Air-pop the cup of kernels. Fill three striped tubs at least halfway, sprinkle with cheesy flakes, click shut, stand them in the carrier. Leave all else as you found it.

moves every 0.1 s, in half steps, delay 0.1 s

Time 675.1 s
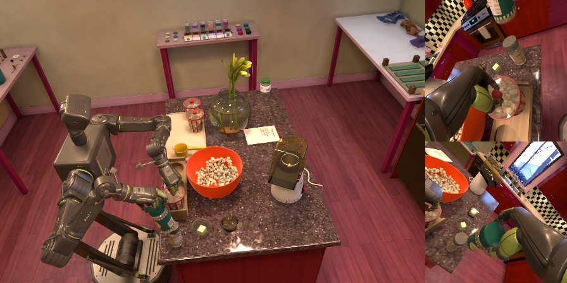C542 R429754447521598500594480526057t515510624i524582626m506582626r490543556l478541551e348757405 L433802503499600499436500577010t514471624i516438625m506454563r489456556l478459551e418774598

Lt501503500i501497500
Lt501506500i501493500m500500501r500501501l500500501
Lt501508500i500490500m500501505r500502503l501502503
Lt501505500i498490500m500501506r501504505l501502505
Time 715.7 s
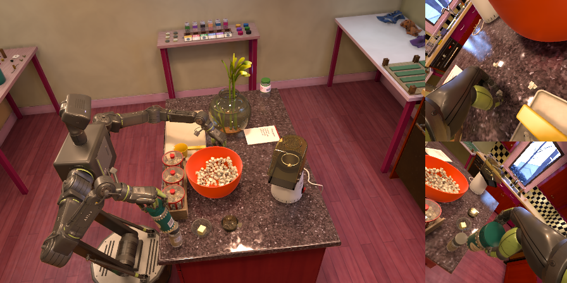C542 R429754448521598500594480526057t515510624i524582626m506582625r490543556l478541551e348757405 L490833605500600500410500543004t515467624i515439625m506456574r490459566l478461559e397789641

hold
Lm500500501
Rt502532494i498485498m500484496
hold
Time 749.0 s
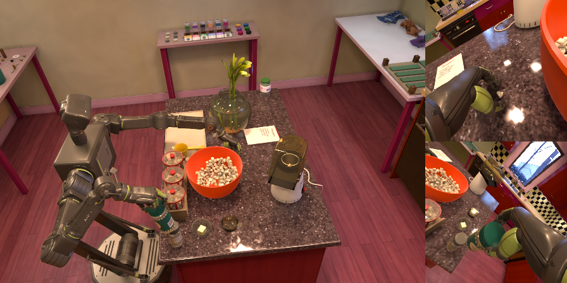C542 R429754447521598500594480526057t515510624i524582626m506581625r490543556l478541551e348757405 L509832591499597474400500501036t515479625i524428626m506428626r490460566l478461560e410786621

L496510499
L498498501
Lm500499500
hold
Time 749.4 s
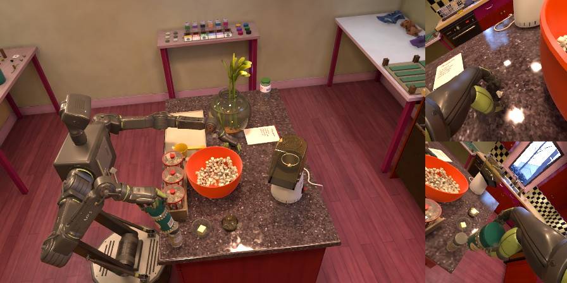C542 R429754447521598500594480526057t514510624i524582626m506582625r490543556l478541551e348757405 L509833591500597474400500501036t515479625i524428626m506428625r490460566l478461560e410786621

hold
Rt503533493
hold
Lt500496500i500503500m500502501
Lt500493500i500506500m500504501
L498496501m500505500
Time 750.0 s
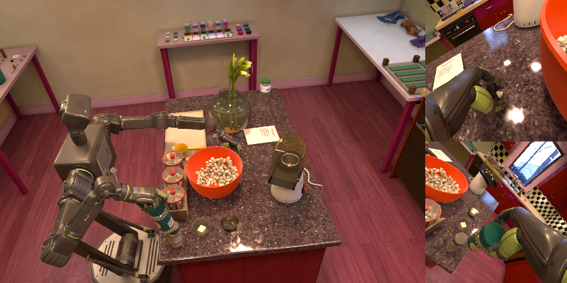C542 R429754448521598500594480526057t515510624i524582626m506582625r490543556l478541551e348757405 L509833591499597474400500501033t515477625i524429626m506428626r490460566l478461560e410786621

Lt500494500i500506500m500506500
Lt500495500i500506500m500506500
Lt500495500i500506500m500506500
Lt500495500i500506500m500506500
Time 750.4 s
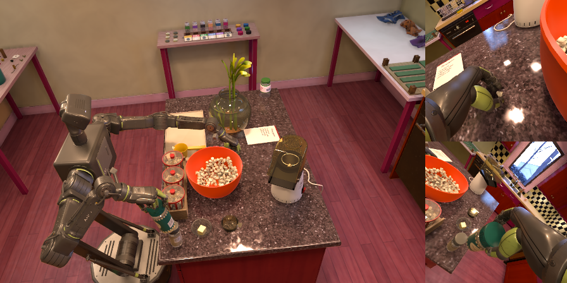C542 R429754447521598500594480526057t515510624i524582626m506582625r490543556l478541551e348757405 L509833591499597474400500501018t515470625i524437626m506436626r490460566l478461560e410786621

Lt500494500i500506500m500506500
Lt500498499i500502499m500501499
Lt500494498i499504499m500504498r500500499l501500499
Lt500498499i500502499m500502499r499500500l501500500
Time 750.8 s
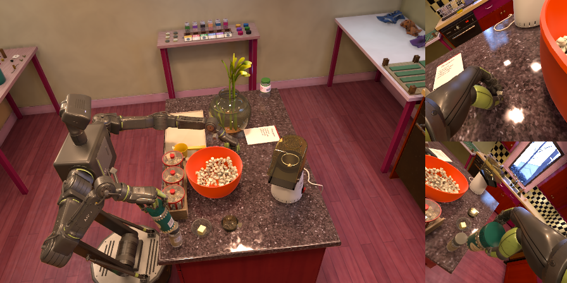C542 R429754447521598500594480526057t515510624i524582626m506582625r490543556l478541551e348757405 L509833591499597474400500501008t515465624i524443625m506441625r490460566l478461560e410786621

Lt500494498i500504499m500504499r500500499l500500499
Lt501491498i499504499m500504499r500500497l500500497
Lt501490497i499504499m500504498
Lm500503499r500500497
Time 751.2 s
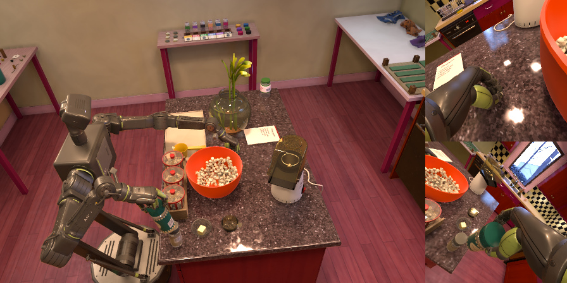C542 R429754447521598500594480526057t515510624i524582626m506582625r490543556l478541551e348757405 L509833591499597474400500501000t516457622i523447624m506445624r490460564l479461557e410786621

Lt499506502i501497501m500498502r500500499
Rt504533493 Lr500500502l500500502
Lr500499503l500500502
Lt500503501r500500502
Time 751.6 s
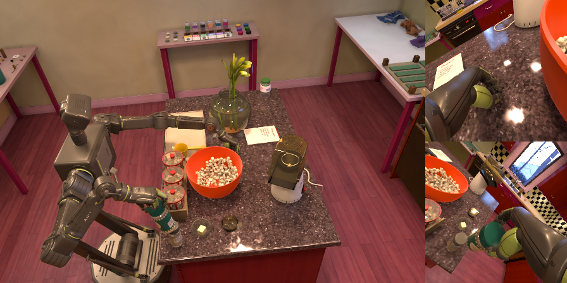C542 R429754447521598500594480526057t516510624i524582626m506581625r490543556l478541551e348757405 L509833591499597474400500501001t515461624i524444625m506444625r490460564l479461557e410786621

L496498501r500500502l500500502
hold
hold
hold
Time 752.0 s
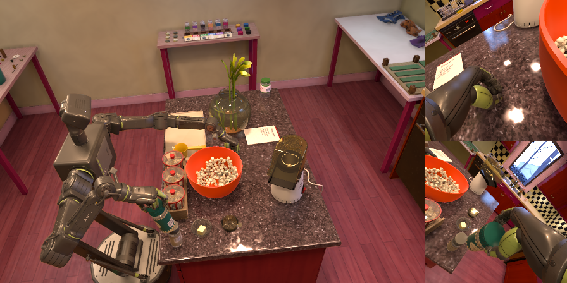C542 R429754447521598500594480526057t516510624i524582626m506581625r490543556l478541551e348757405 L509833591499597474400500501003t515462624i524444625m506444625r490460566l478461559e410786621

hold
hold
hold
Rt501533493i499485498m499484496
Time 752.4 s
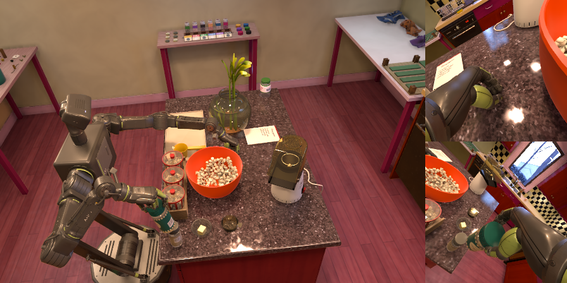C542 R429754447521598500594480526057t516510624i524582626m506581625r490543556l478541551e348757405 L509833591499597474400500501003t515462624i524444625m506444625r490460566l478461560e410786621

hold
hold
L497494503
L497488503
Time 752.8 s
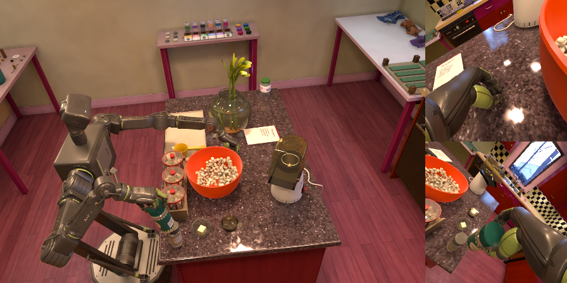C542 R429754447521598500594480526057t516510624i524582626m506581625r490543556l478541551e348757405 L509833591499597474400500501003t515462624i524444625m506444625r490460566l478461560e410786621

L497478505
L498468510
L497452512
L497434512
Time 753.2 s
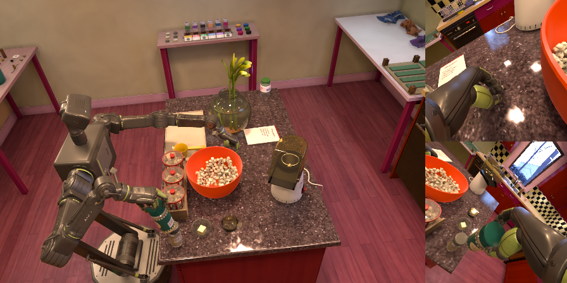C542 R429754448521598500594480526057t516510624i524582626m506581625r490543556l478541551e348757405 L509828592499597474400500501003t515462624i524444625m506444625r490460566l478461560e410785622

L496418507
L495402503
L493394496
L492392492
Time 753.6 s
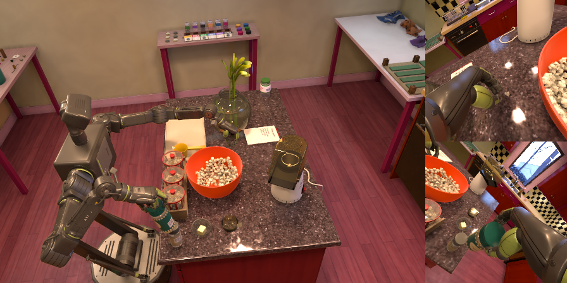C542 R429754448521598500594480526057t516510624i524582626m506581625r490543556l478541551e348757405 L508809593500597474400500501003t515462624i524444625m506444625r490460566l478461560e410778624

L488400481500502500500
Rt501532494 L485410469500504500500e507452489
L477434451502510499500
L468460430504516499500
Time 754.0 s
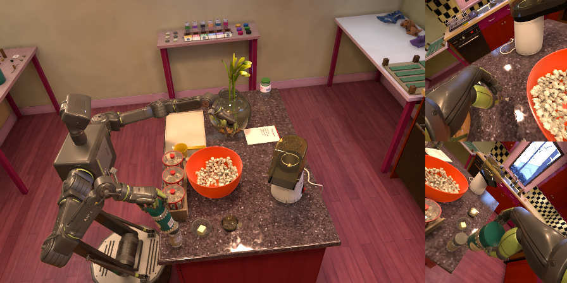C542 R429754447521598500594480526057t515510624i524582626m506581625r490543556l478541551e348757405 L506789587499597474400500503003t515462624i524444625m506444625r490460566l478461560e412767623

L460484414506522500500
L458494405506524500500
Rt501533493i498484498 L456498403506526500500
L456498404504526499500
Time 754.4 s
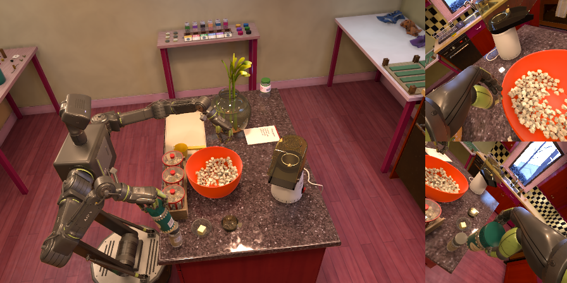C542 R429754447521598500594480526057t515510624i524582626m506581625r490543556l478541551e347757405 L497786568496598480402500519003t515462624i524444625m506444625r490460566l478461560e413766620

L461514418504522499500e505506479
L470534439502516499500
L482558465502510499500
L491580487
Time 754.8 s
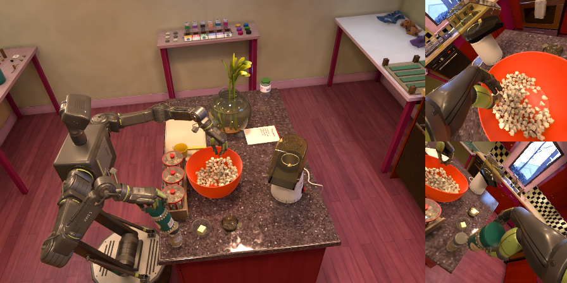C542 R429754447521598500594480526057t514510624i524582626m505582625r490543556l478541551e348757405 L490791552495599484406500533003t515462624i524444625m506444625r490460566l478461560e415768616

L496574499
L497552503
L497526503
hold
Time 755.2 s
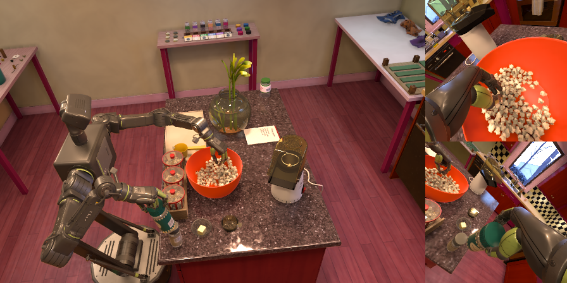C542 R430754448521598500594480526057t514510624i524582626m505582625r490543556l478541551e348756405 L490806551494599484406500534003t515462624i524444625m506444625r490460566l478461560e414777616

L498498501
hold
Lt500503500i500497500m500497500
Lt500515500i500486500m500485500
Lt500516500i500484500m500484500
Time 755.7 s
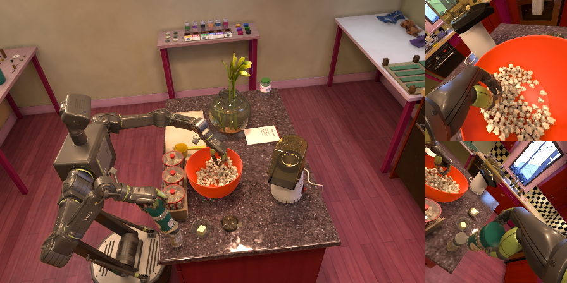C542 R429754447521598500594480526057t514510624i524582626m505582625r490543556l478541551e348757405 L490806551494599484406500534004t515463624i524443625m506444625r490460566l478461560e413778617

Li500488500
hold
hold
hold
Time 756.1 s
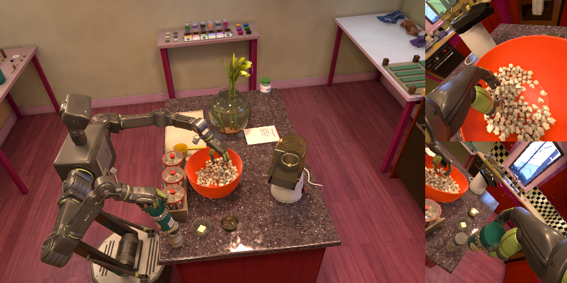C542 R429754447521598500594480526057t514510624i524582626m505582625r490543556l478541551e348757405 L490806551494599484406500534035t515478624i524428625m506428625r490460566l478461560e413778617

hold
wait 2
L497480503
L497460503
L497432503
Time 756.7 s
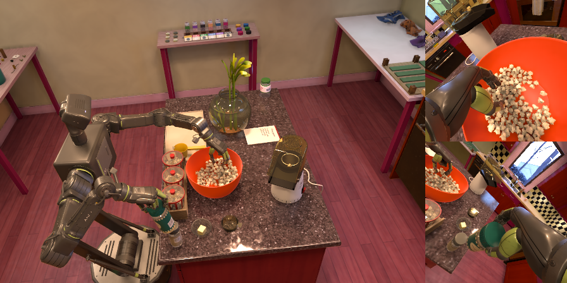C542 R430754448521598500594480526057t514510624i524582626m505582625r490543556l478541551e348757405 L490803551495599484406500534036t515479624i524428625m506428625r490460566l478461560e413777617

L496416509498500501500
L486422530498496501500
L475444551500492500500e488476540
L464470578502488500500e476490564
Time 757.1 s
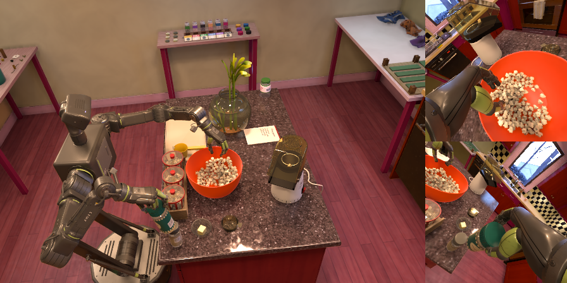C542 R429754447521598500594480526057t514510624i524582626m505582625r490543556l478541551e348757405 L488788555494598483405500532036t515479624i524428625m506428625r490460566l478461560e414770617

L455490596502486500500e464504580
L452500603500484500500e456508584
L452502601502484500500
L453500599502484500500
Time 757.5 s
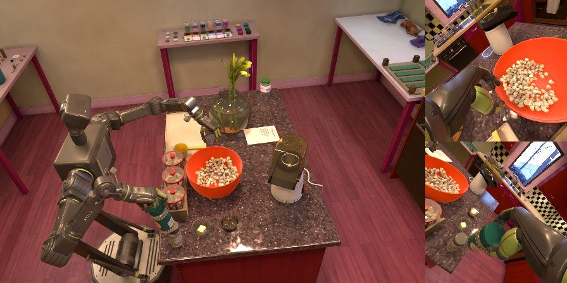C542 R429754448521598500594480526057t514510624i524582626m505582625r490543556l478541551e348757405 L479786575497599484402500521036t515479624i524428625m506428625r490460566l478461560e406769634

L453498599502484500500
L454500602502482500500
L454502602502482500500
L455502600502484500500
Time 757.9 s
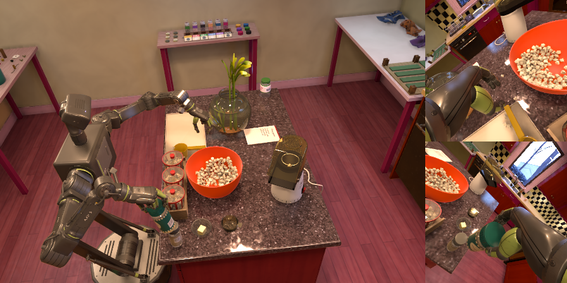C542 R429754448521598500594480526057t514510624i524582626m505582625r490543556l478541551e348757405 L469787597499599485400500508036t515479624i524428625m506428625r490460566l478461560e393771650

L456506594502486500500
L465526574502488500500
L475552551502492500500
L487580526e460516519
